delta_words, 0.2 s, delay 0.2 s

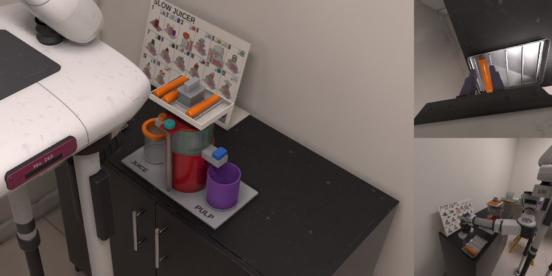R -331 1206 1572, 0 100 0, 74 0 -67, 29. Base. Camera 1267, 3 66 75, 100 -5 0

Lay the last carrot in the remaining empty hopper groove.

R down 37 near 1 tipaway 0 B500500500
